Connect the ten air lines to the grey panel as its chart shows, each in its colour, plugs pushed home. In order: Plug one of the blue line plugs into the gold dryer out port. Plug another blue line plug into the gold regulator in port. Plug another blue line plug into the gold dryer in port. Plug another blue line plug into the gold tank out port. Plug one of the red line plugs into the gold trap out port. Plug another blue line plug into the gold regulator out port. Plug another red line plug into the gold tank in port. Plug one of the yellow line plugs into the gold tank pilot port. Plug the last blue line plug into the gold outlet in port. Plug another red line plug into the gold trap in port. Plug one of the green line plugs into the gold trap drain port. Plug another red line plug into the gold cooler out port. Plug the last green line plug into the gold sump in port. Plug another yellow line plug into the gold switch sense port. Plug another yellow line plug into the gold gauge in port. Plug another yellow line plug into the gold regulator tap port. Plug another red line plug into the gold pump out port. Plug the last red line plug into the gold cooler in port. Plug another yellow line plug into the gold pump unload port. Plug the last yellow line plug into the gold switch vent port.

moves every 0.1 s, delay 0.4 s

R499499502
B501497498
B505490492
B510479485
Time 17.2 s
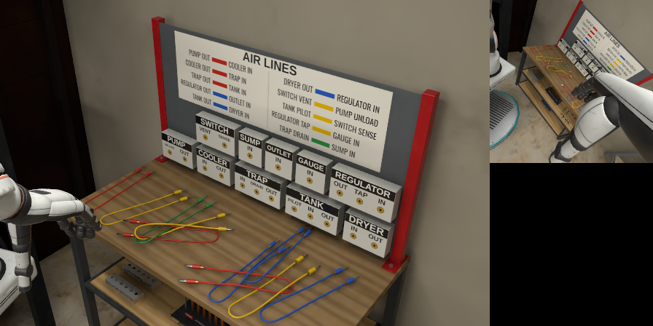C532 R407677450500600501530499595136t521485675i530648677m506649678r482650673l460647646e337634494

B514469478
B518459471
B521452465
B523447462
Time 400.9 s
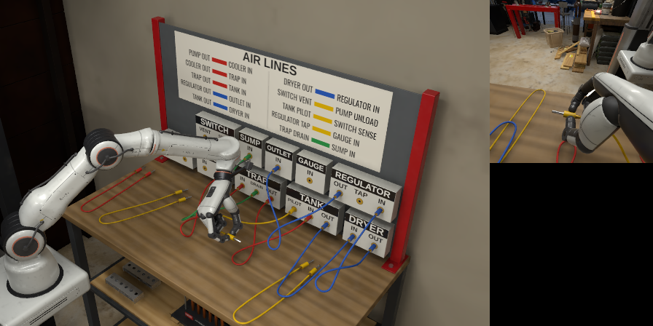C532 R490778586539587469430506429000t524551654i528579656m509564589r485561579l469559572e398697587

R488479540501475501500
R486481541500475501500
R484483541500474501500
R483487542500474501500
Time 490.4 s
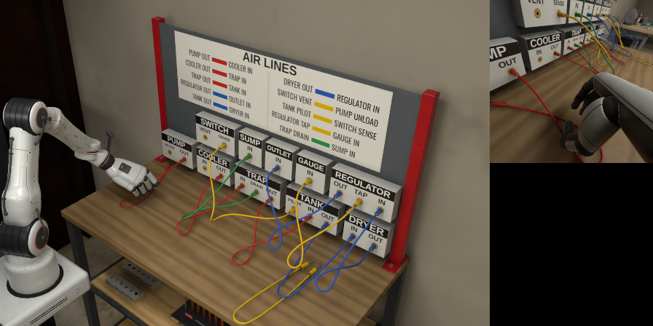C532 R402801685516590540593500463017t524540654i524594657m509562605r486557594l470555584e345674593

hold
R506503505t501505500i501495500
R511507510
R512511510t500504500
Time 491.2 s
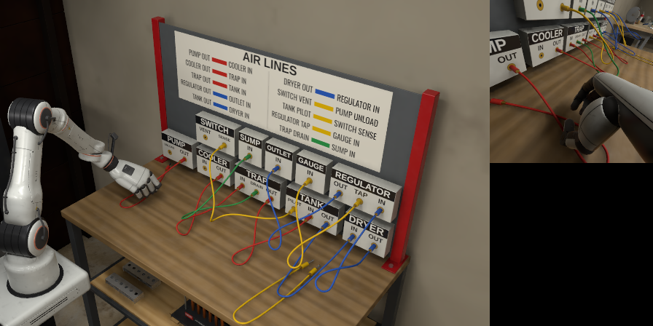C532 R405804688515591539593500463011t525544654i525590657m509562605r486557594l470555584e346675597

R500511499t500498501i499503501m500500502r500500501l500500501
R500505499
Rr500500501
Rt499497502
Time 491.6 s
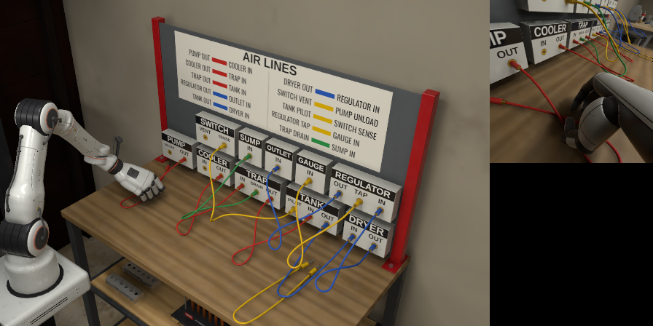C532 R408810690515591539593500464006t525546654i525586656m509562604r486557593l470556584e348679603

hold
Rt499502501i500498500
Rt499505500i501495500
Rt499505500
Ri500495500
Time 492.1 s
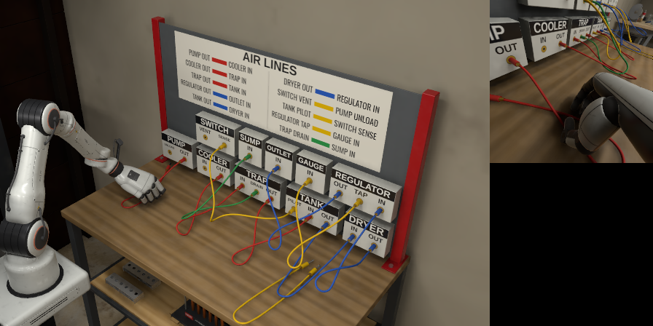C532 R408812690515591539593500463008t525546654i525588656m509562605r486557593l469556584e349680604

Rt499503500i500495500
R501501498i500495500
Rt499503500i501495500
Rt499504500i500495500
Rt499504500i501495500
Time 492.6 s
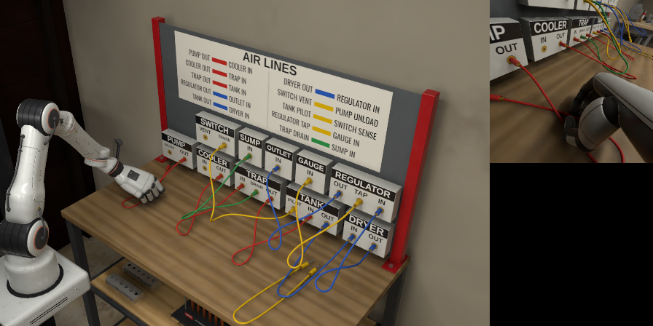C532 R408812690515591539593500464002t525550654i526583656m509562605r486557594l469556584e349680604

Rt499504500i500495500
Rt499499500i501495499
Rt499501499i500499499
Rt500505498i501496498m500500498r500500499l501500499
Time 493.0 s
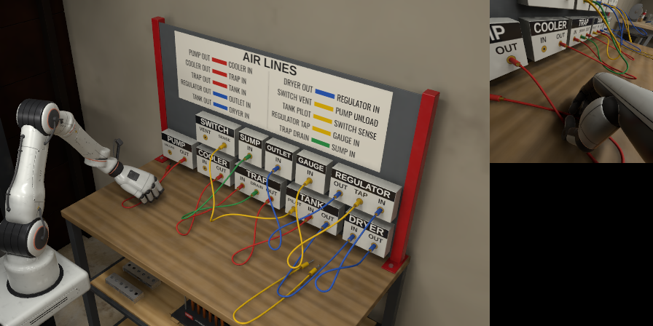C532 R408812690515591539593500464000t525552655i526577657m509562605r486557594l469556584e349680604

Rt500509497i501494497m500499495r500500496l501501496
Rt500510496i501492496
Rt500510496m500500495r500500496l501501496
Ri502491495m500500495r500500496l501501497
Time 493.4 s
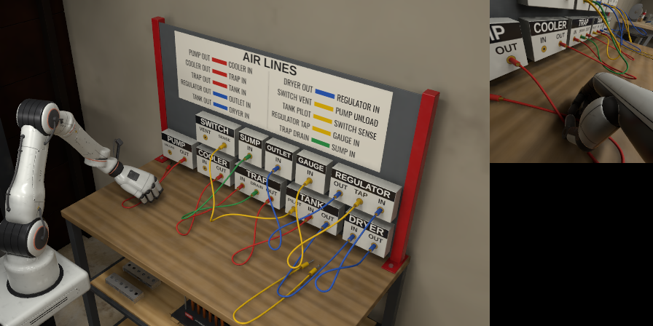C532 R408812690515591539593500464000t525553655i527573657m509562605r486557594l469556584e349680604

Rr500500496l501501497
Rt501511495m500500496r500501496l500501497
R500500498m500500496r500501496l500501497
R498497495500503500500t500511495m500500496r500501496l500501497
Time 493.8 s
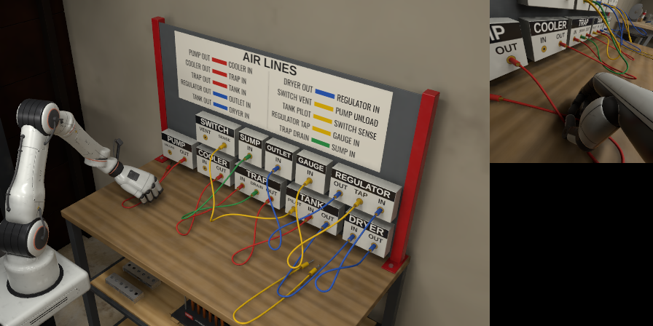C532 R408812690515591539593500463000t525553655i527573657m509561600r486557589l470557580e349680604

R495494492500507500500m500501496r500501496l500501497
R492493490500514500500l500501497
R491493489500521500500m500502498r499502498
R491495489500525500500m500502498
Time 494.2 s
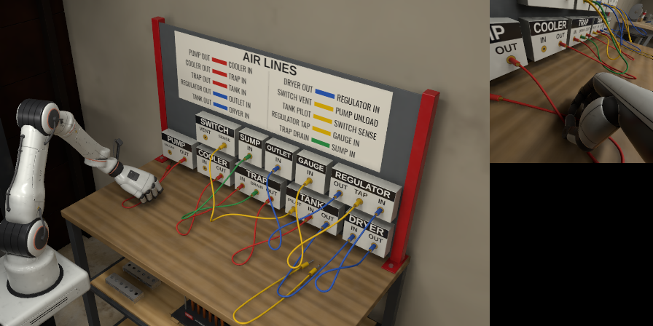C532 R408812690515591539593500463000t525554655i527573657m510562594r486558584l470558576e349680604

R492498490499526500500r499502499
R493499492499526500500r500502499
R493499493500526500500
R494498493500526500500
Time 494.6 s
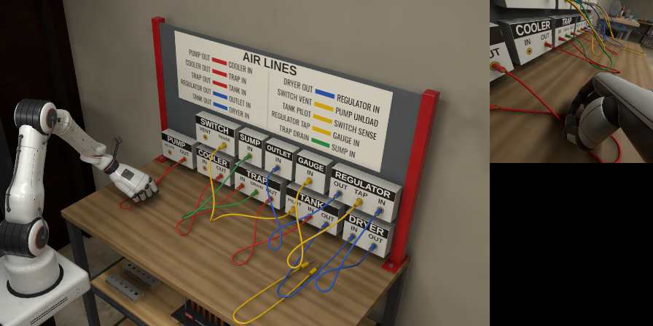C532 R405809686523591536584501445000t525554655i527573657m510563590r486559580l469560573e346680605

R494499493500525501500
R494500493500525501500
R494500493500526500500
R494499493500526500500
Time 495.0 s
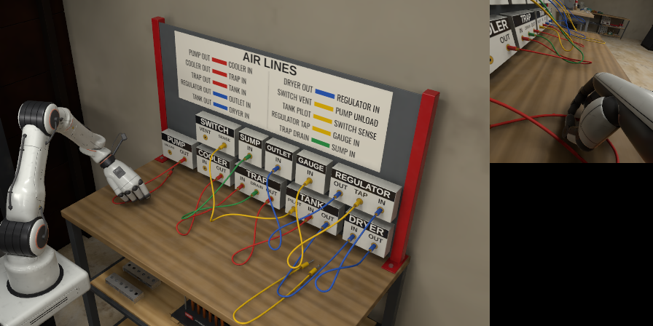C532 R402809682535590524557500418000t525554655i527573657m510564589r486561579l469560572e346685613

R494500493500525501500
R493500493500525501500
R491501492500525500500
R485503491500522500500
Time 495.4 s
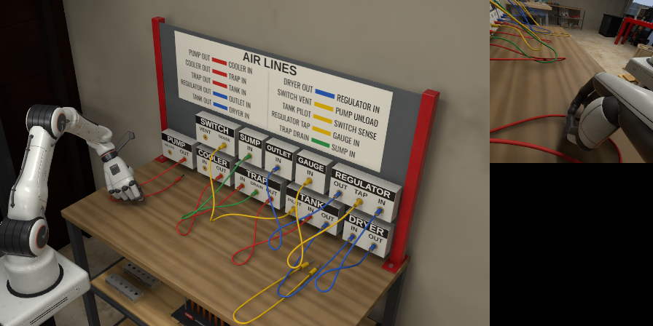C532 R400808678542590509521500402000t525554655i527573657m510564589r486561579l469560572e348692621

R481506490500518500500
R483505493500510500500
R487505497
R493502499
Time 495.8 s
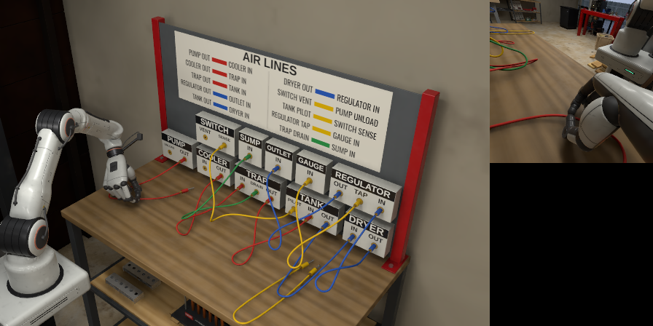C532 R397808675542591495488500401000t525554655i527573657m510564589r486561579l469560572e352699626

hold
hold
R501499499501500501500
hold
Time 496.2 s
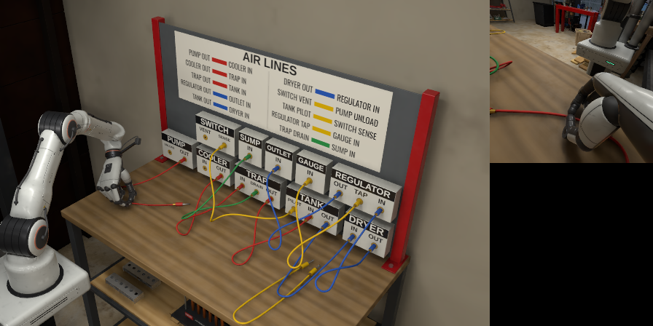C532 R389811672541590485467499406000t525554655i527573657m510564589r486561579l469560572e352701628

R500499499
hold
hold
hold
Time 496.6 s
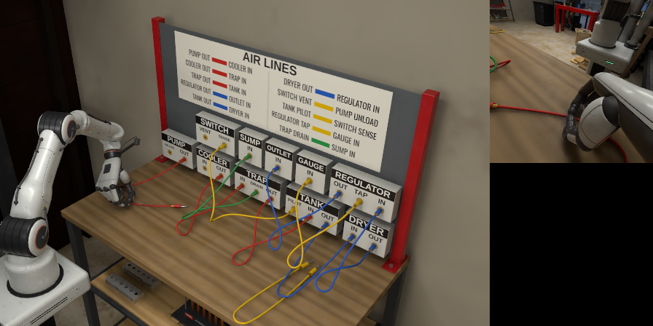C532 R388811672540590485467499406000t525554655i527573657m510564589r486561579l469560572e352701628

R500500499
hold
hold
hold
Rt500508496i501494495m500499501r499500501l501499501
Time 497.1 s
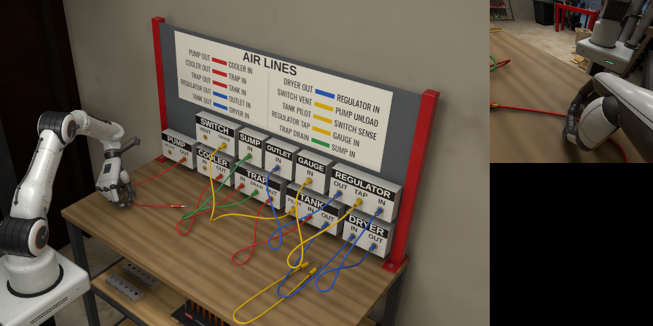C532 R388811672540591486467500406000t525554655i527573657m510564589r486561579l469560572e352701628

R500499499t499497499i499507498m499498507r500497504l501499502
Rt499485501i497521499m499498514r500499507l501498506
Rt499480501i497524500r500498508l501498507
R500499499t499483501i497518501m500500507
Rm500500503r500500503l500499502
Rt500498499m500500503r500500503l500499502
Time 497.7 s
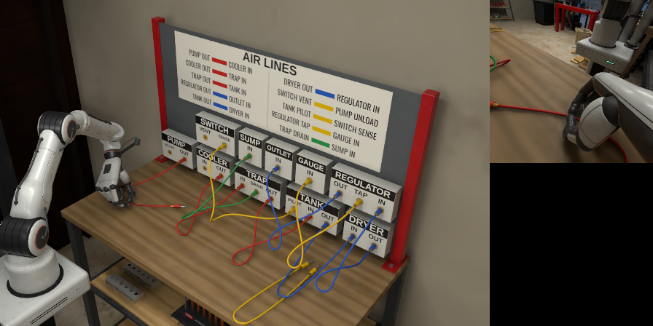C532 R388812672540591486467500406000t525554654i527576655m509562593r486559582l469559574e352701628

R500499499r500500503l500500502
Rr500500503l500500502
Rr500500502l500500503
Rr500499502
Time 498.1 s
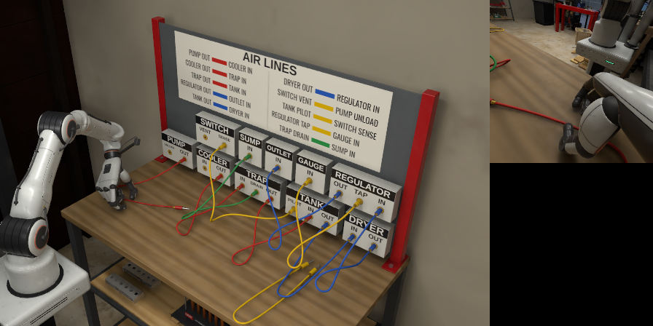C532 R388812672540591486467500406025t523534655i524599656m509562604r486558589l470556580e352701628

hold
R501497501l501499501
R502493504
R503485508
R505478513
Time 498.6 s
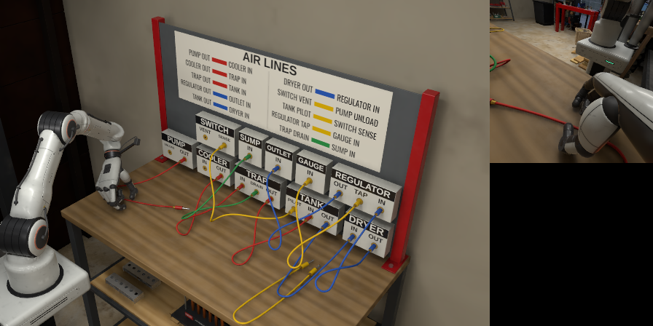C532 R388812672540591486467500406025t524534654i523599656m509562606r486558593l469556584e352701628

R507473517
R508470519
R506476515
R503489507
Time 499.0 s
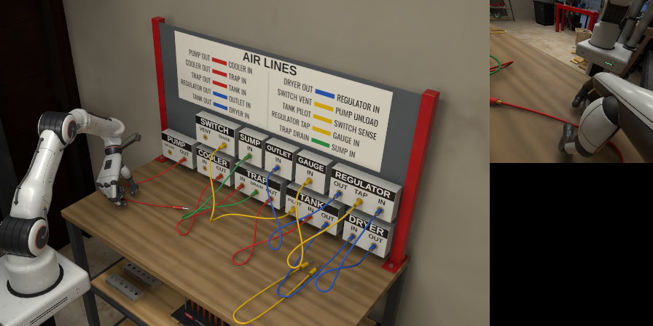C532 R389807676540591486467500406025t524534654i523599657m509562606r486557594l470555585e352702628

hold
hold
hold
R506493496500499499500t500502500i500498500
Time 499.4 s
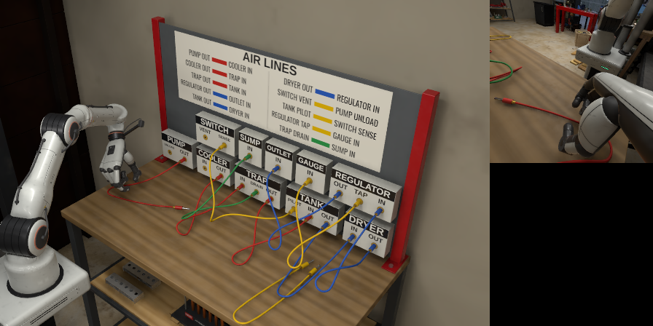C532 R392796683539591486467500406025t524534654i523599656m509562606r486557594l470555585e353704630

R515488493501497497500t500505499i500496499m500500497r500500498l500501498
R528489489502495496500t500502500i500498500m500500499r499500500l500500499
R538494486501494495500m500500501r500500501l501500500
R544498484500495495500i500501500m500500502l500500501
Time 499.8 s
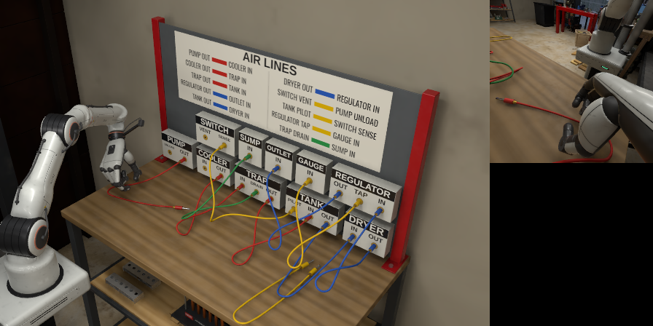C532 R392797683540591486467500406025t524534654i523599657m509562606r486557594l470555585e353705630

R545500484499496496500t500499500
R544502484499496496500t500499500
R544504485499495495500
R542509485499494496500l501500500
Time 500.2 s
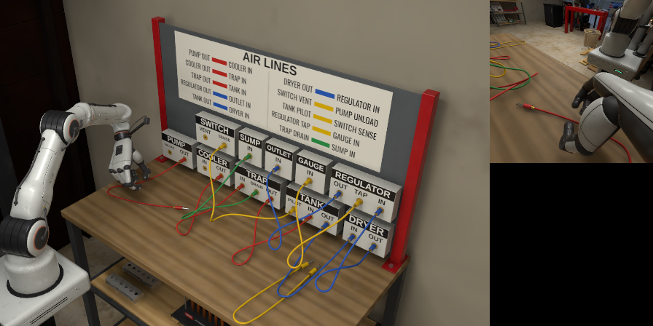C532 R406793679546588491475503403021t524537654i524597656m509562605r486557594l470555584e355699626

R539514486498494497500
R527517489497495498500
R514518494497496499500
R505511497
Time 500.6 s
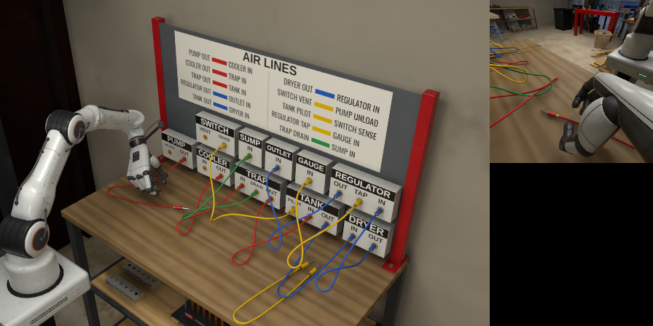C532 R426795673552585493482503402022t524536654i524597656m509562605r486557594l469556585e361698623

hold
R500499499
hold
R500500498t500503500i500498500
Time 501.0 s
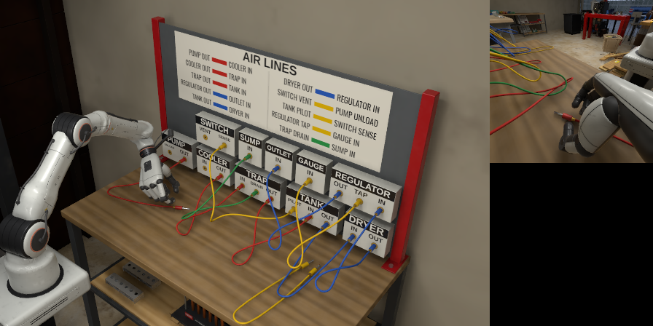C532 R436802669553584493488499401023t524536654i524597656m509562605r486557594l470556585e365701623

R502504494500502500500t501505500i501495500
R504508489500505500500i500495500
R504511489500506500500t500503500i500495500
R503512493500506500500i500497500
R501513496500505500500t500502500
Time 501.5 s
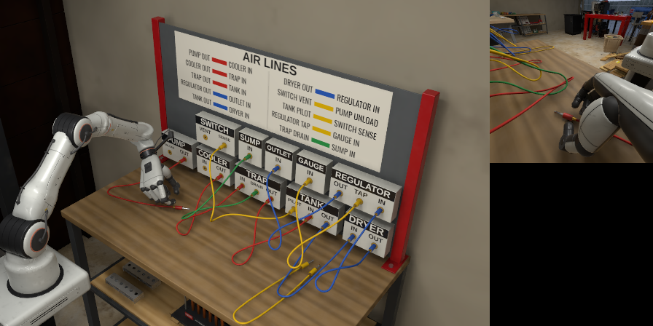C532 R436802669554584493488500401021t524537654i524596656m509562605r486557594l470556585e365701623

R501512497t500498500
R500511498t500501499i501496499m500500498r500500498l500500499
R500509499t500499500i500499500m500501500r500500499l500499500
Rt500504499i500496499m500500498r500500498l500500498
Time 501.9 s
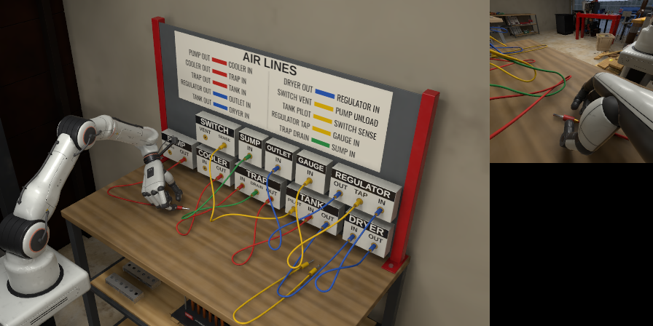C532 R437807665553584489480499402014t524541654i524592656m509562605r486557594l470556585e368704624

R500501499t500501501i499501501m500500501r500500501l500500501
Rt500501501
Ri500503501m500500502
Rt500502501i500498501
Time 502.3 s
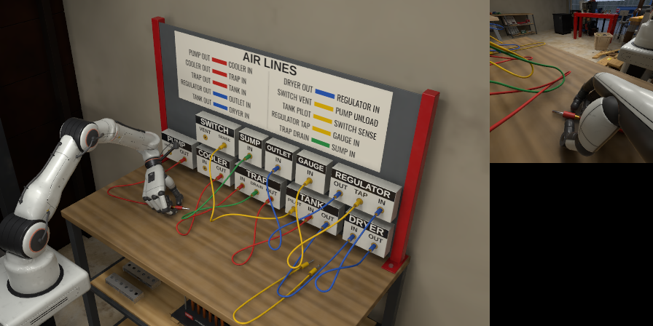C532 R438812665553584488478499402013t524542654i525589656m509562604r486557593l470555584e369707626

Rt499504501i500496501
R500501498
Rt499504500i500495500
Ri501495500
Rt500503500i501495500
Rt499503500i500495500
Rt499500500i500499500
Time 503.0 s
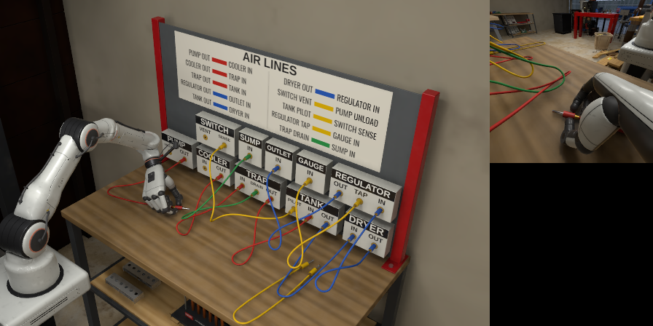C532 R437812665553584488478500402007t525546655i525587657m509561605r486557594l469555585e369707626

Rt500504498i501495497m500500498r500500498l501500498
Rt501509495i502491494m500500495r500500496l501501496
Rt501514493i503487492r500500496
Rt501513494m500500495r500500496l501501496
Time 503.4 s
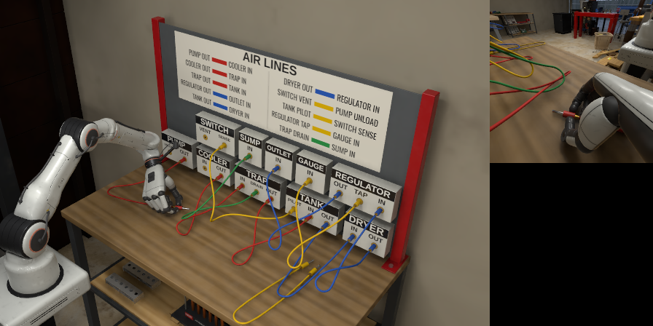C532 R437812665553584488478500402001t525549655i526581657m509562605r486557594l469555585e369707626

Rt500512496i501489495m500500496r500500496l501501496
Ri501488495m500500496r500500496
Rt500513494i501488494m500500496r500501496l500501497
R500499499t501514494i503486493m500500496r500501496l500501497
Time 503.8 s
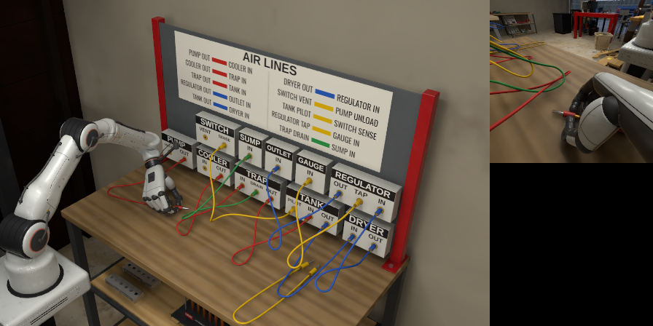C532 R438812665553584488478499402000t526550653i527579655m509562601r486557590l470556581e369707626

R500492499501499499500m500500496r499501496l500501497
R500483499502498499500t501512495i502488494m500500496r499501496l500501497
R502469502503491500500t501510496i501490496m500501496l500501497
R504461506504483501500t501512495i501489495r500502498
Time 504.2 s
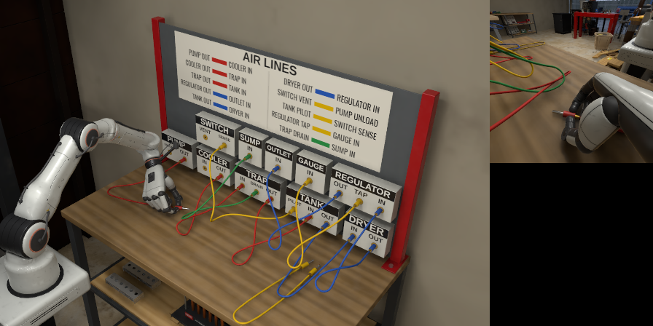C532 R438812665553584488478499402000t525550654i526579656m509562595r486558585l470558577e369707626

R506461510503479501500t501511496i502490495m500502498
R509465513502477501500t501512495i502489494r500502499
R510471517502477500500t502514494i503487493r499502499
R509476519501477500500t502514493i503486492
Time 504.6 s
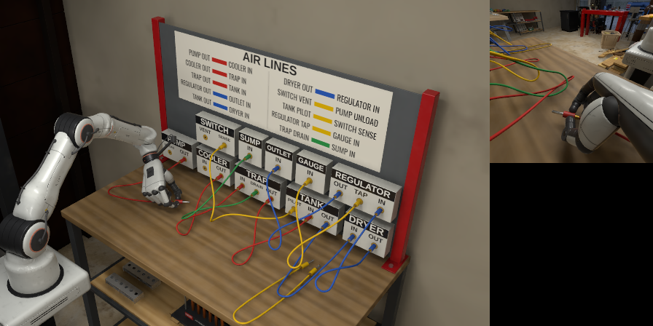C532 R438803666554584496488503401000t525550654i526579657m509562590r486558581l469559573e367701622

R508485524499476500500
R508494527498476500500
R506508527497477501500
R505517527496478501500
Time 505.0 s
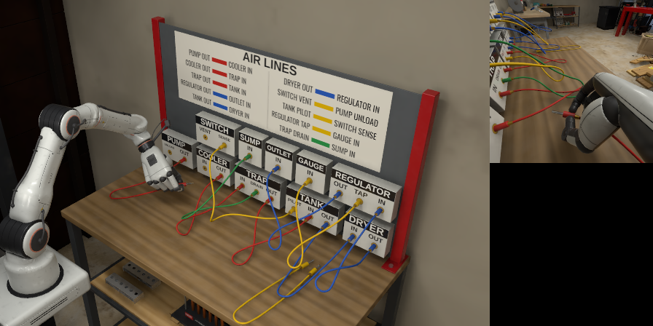C532 R442791673551585515519507402000t525550654i526579657m509564589r486561580l469559572e361688612

R510520529496479500500
R515519530497481500500
R516513523499488500500
R513505515501494499500
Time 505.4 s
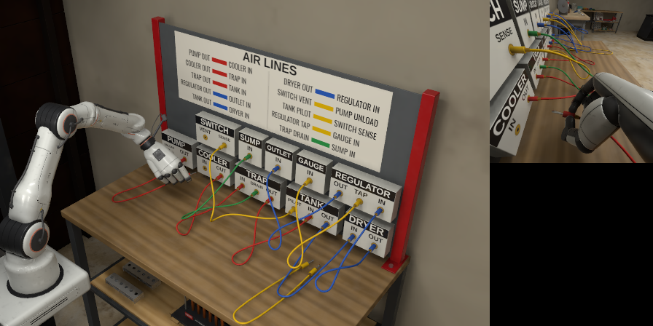C532 R445790687540587530555503417000t525550654i527579657m509564589r485561579l469559572e360685609

R508500507
hold
Rt501512494i501488493
Rt501508497i501492496
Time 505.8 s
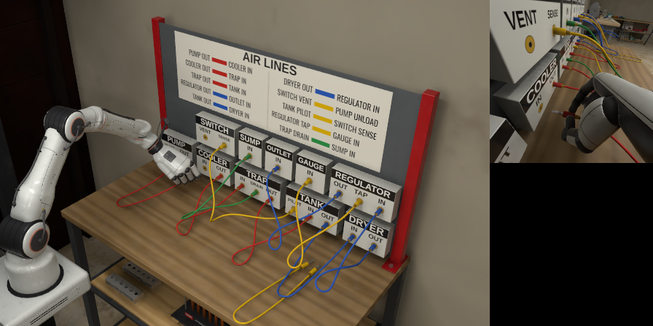C532 R450797699532588534573500431000t525550654i527579657m509564589r485561579l469559572e363691614

Rt501506497i501494497
hold
R502499502
R504498505500499500500
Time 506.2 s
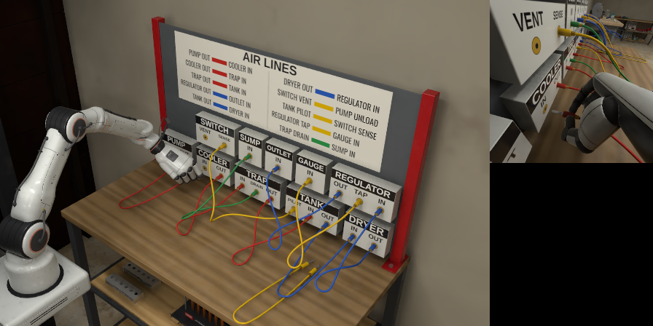C532 R451797700532588535573500432000t525550654i526579657m509564589r485561579l469559572e364692615

R505498505
R505498504500499500500
R505498504
R504498504
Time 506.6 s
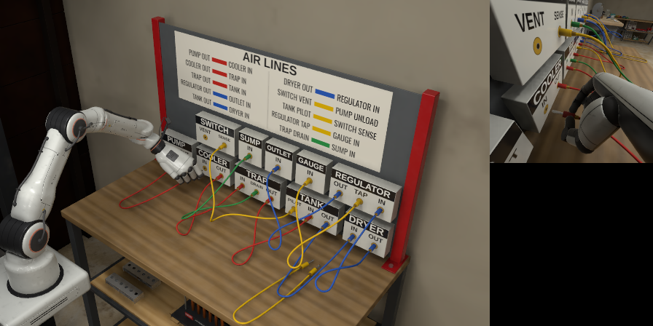C532 R452797701532588536573500432000t525550654i526579657m509564589r485561579l469559572e365692615

R502500502
hold
hold
hold
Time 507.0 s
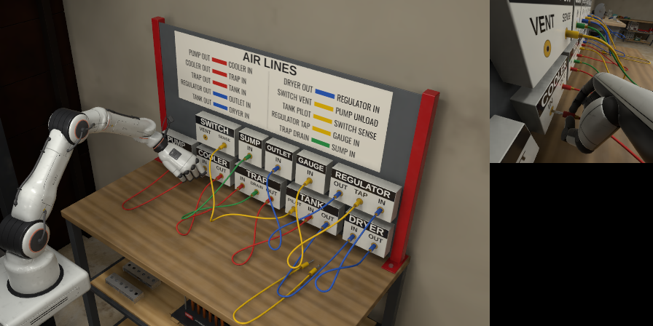C532 R454796703532588536574500433000t526550654i526579657m509564589r485561579l469559572e366694616

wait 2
R501498501
R502498504
R503499505
R504500504t500507497i501493496
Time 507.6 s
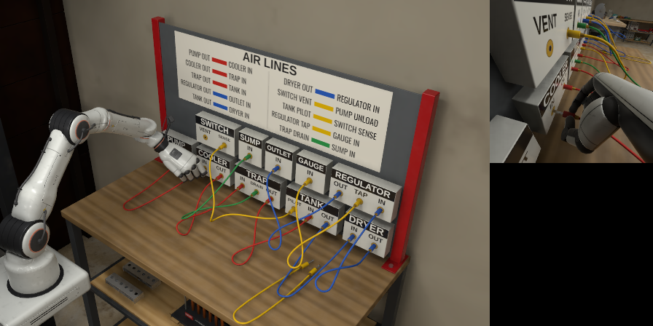C532 R454797704532588536574500433000t526550654i526579657m509564589r485561579l469559572e366694617

R504500503t500508497i502491495
Rt501510496i502490494
Rt502511496i502489494
Rt502512495i502488493
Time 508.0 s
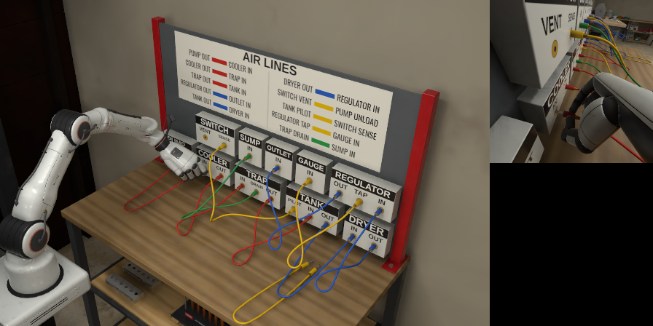C532 R455797705532588536574500433000t526550654i526579657m509564589r485561579l469559572e367696618

Rt503514494i503486493
hold
Rt503516493i503484491
Rt503518492i503482490
Rt503519491
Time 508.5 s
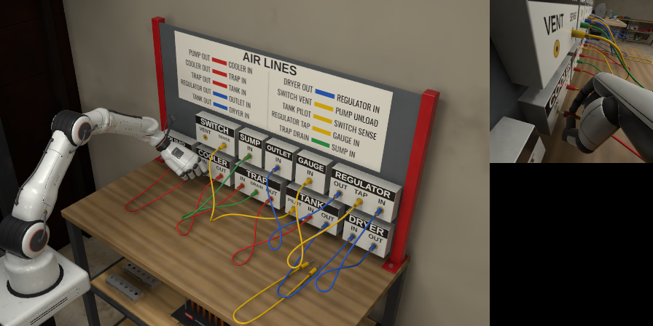C532 R456797706532588536574500433000t524551654i526579656m509564589r485561579l469559572e367697618

R502499502
R504498504
R505498506
R505499506
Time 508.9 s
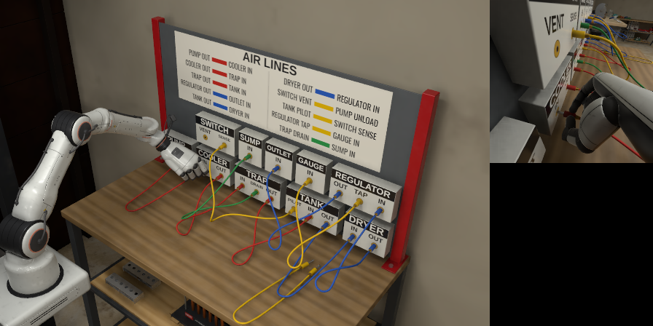C532 R456797706532588536574500433000t524551654i526579656m509564589r485561579l469559572e367697619

R506499507
R507498508
R508498510
R507499509
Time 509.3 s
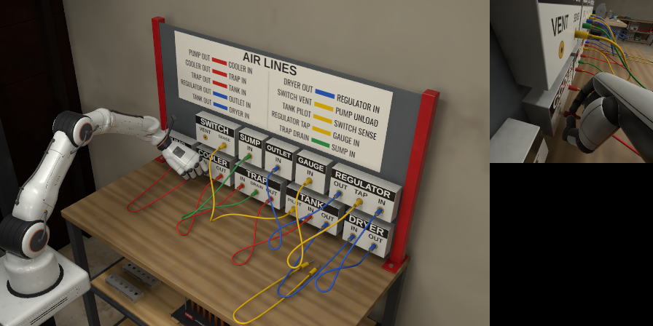C532 R457797707532588536574500433000t524551654i526579656m509564589r485561579l469559572e368698619

R505500506
hold
hold
R502499502t502510496i502490495
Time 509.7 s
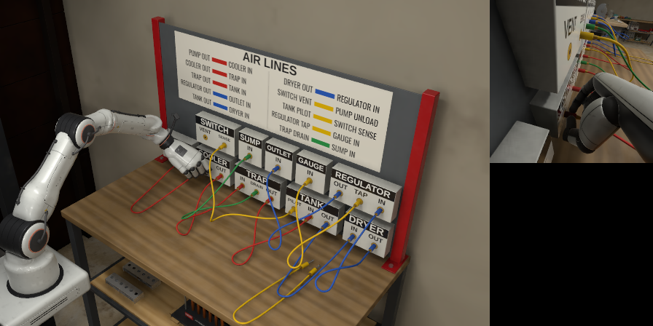C532 R459797710532588536574500433000t523551654i526579656m509564589r485561579l469559572e369700621

R501499500t501500500i500499500
R500499500t500499500i500501500
Rt500498500i500501500
Rt500498500i500502500
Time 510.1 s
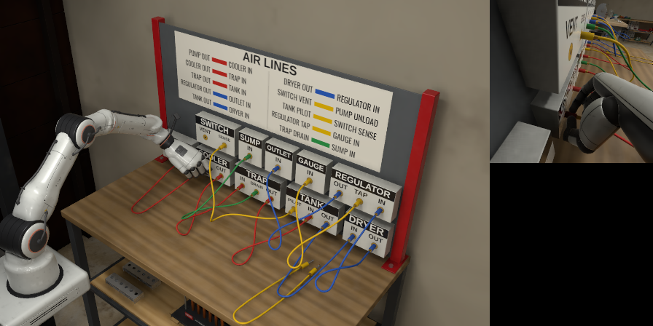C532 R459797710532588536574500433000t522551653i526579656m509564589r485561579l469559572e369701621

R500500499t500497500i500502500
Rt501494500i499508499m500498506r500498505l501498504
Rt502496501i499509500m500497510l500498505
Rt502498501i499505500m500497511r500497509l501498508
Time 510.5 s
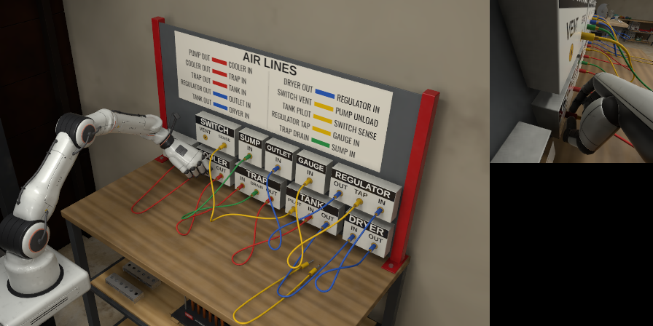C532 R459797710532588536574500433002t522549654i526581657m509564589r485561579l469559572e369700621

R500498498m500500509r500499506l501498506
R496494492t500495500i499504500m500501506r500500505l500500504
R492488483499500501500t500495500m500500503r500500503l500500502
R488481470498498501500m500501503r500500503l501500503
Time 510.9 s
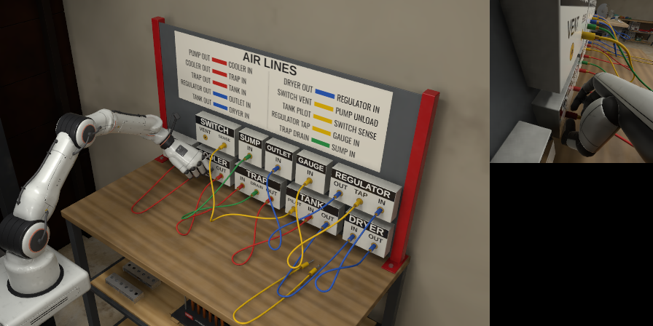C532 R459797710532588536574500433009t523545654i525588656m509562594r486559583l469557576e369700621

R487478458496497502500l501500502
R488479450495497503500r500499502l501500502
R490482449494498503500
R493484448494498503500r500499501l500499501
